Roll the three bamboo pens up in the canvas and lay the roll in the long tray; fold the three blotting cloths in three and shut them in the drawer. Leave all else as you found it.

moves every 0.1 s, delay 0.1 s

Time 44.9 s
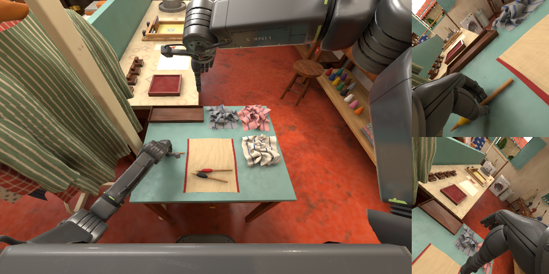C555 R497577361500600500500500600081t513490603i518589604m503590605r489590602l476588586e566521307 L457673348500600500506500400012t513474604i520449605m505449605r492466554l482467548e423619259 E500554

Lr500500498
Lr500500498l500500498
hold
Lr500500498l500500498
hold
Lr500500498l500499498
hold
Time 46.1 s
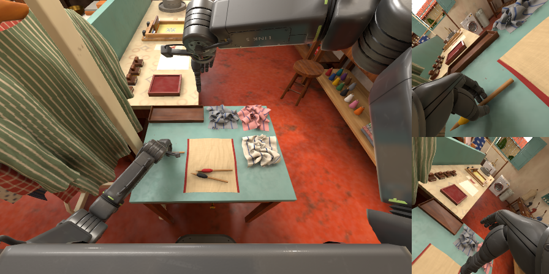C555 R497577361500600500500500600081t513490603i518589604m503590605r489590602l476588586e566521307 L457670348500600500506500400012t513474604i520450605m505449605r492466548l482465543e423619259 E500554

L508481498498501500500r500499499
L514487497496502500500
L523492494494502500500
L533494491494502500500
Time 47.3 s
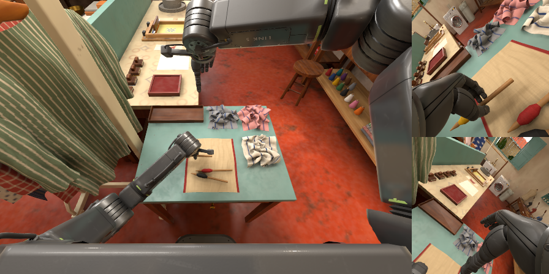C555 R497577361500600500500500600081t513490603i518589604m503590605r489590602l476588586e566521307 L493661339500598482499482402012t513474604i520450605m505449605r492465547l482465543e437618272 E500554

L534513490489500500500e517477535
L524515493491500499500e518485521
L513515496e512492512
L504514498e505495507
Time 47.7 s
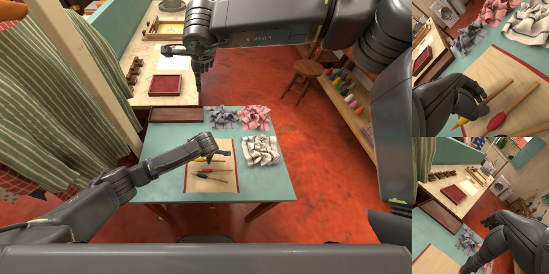C555 R497577361500600500500500600081t513490603i518589604m503590605r489590602l476588586e566520306 L506665334499596471498471404012t513474604i520450605m505449605r492465547l482465543e441609286 E500554

L500513500500500500500e502496505
L499511500e502496504
L499509499e501496504
L500506499e501497504
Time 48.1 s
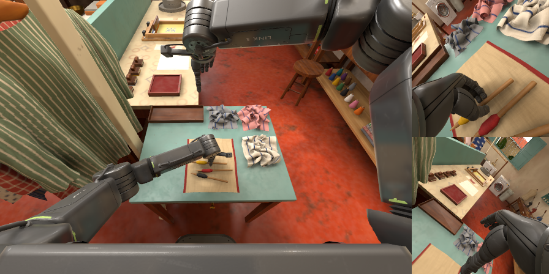C555 R497577361500600500500500600081t513490603i518589604m503590605r489590602l476588586e566520307 L508670334499595469498469405012t513474604i520450605m505449605r492465547l482465543e442608288 E500554

hold
hold
hold
L499499498500497500500
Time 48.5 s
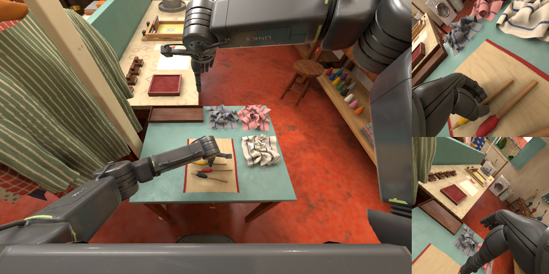C555 R497577361500600500500500600081t513490603i518589604m503590605r489590602l476588586e566520306 L507671334499595469498469405012t513474604i520450605m505449605r492465547l482465543e442607289 E500554

L498500498500494500500e500497502
hold
Lt502487497r500499500
hold
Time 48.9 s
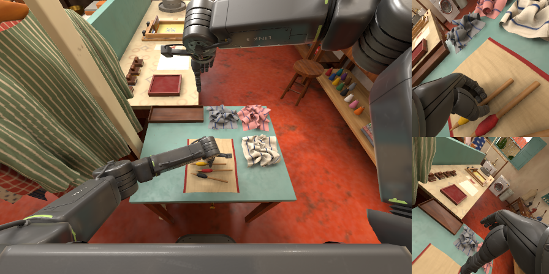C555 R497577361500600500500500600081t513490603i518589604m503590605r489590602l476588586e566520307 L507672334501595469503469405012t513474604i520450605m505449605r492465547l482465543e442606289 E500554

hold
hold
Lt501490497i499505498m500505498
Lt500497499i500502499m500502499
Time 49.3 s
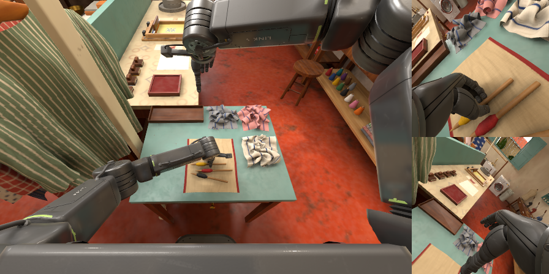C555 R497577361500600500500500600081t513490603i518589604m503590605r489590602l476588586e566521306 L507672334501595469503469405012t513474605i520449605m505449605r492464547l482465543e442606289 E500554

Lt500501500i500499500m500499500
Lt500501500i500498500m500498500
Lt500501500i500498500m500498500
Lt500502500i500497500m500498500
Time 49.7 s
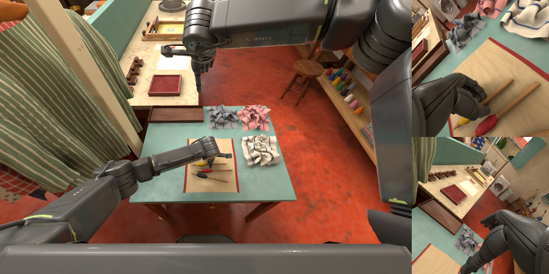C555 R497577361500600500500500600081t513490603i518589604m503590605r489590602l476588586e566521306 L507672334501595469503469405016t513475605i520448605m506447605r492464547l482465543e442606289 E500554

Lt500504500i500496500m500497500
Lt500503500i500497500r500500501l500500501
Lt500501499r500501504l500500503
Lr500501503l500501503
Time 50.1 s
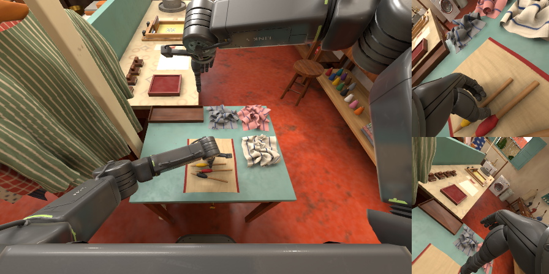C555 R497577361500600500500500600081t513490603i518589604m503590605r489590602l476588586e566521307 L507672334501595469503469405021t513478605i520445605m506445605r492464547l482465543e442606289 E500554

Li499498501r500501505l501502505
Lr500500503l501502503
Lr500500503
Ll500500501
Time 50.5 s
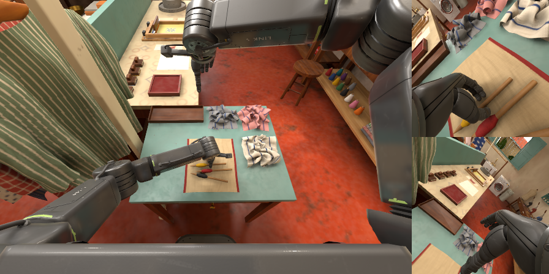C555 R497577361500600500500500600081t513490603i518589604m503590605r489590602l476588586e566521307 L507672334501595469503469405021t513478604i519445605m506444605r492465553l482467548e442606289 E500554

Lt500499500i500497500r500500502l500500502
hold
Li501497500
Rr500499500 Lr500501501
Ri501500500m501500500r500483501l501493503
Ri502500500r501456489l503469505 Li501498501
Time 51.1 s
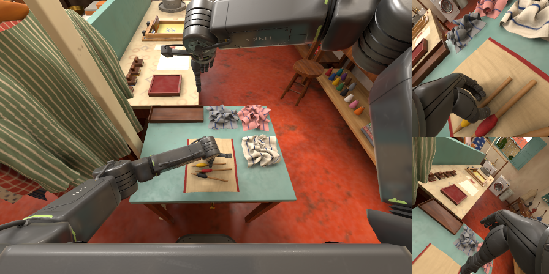C555 R497577361500600500500500600081t513490603i518589604m503590605r489589602l476588586e566521307 L507672334501595469503469405021t513477604i520444605m506444605r492466555l482467550e442606289 E500554

Rm502500500r502447464l506449489
Rr502464455l505454465
Rr501487465l504476460
Rl501496475
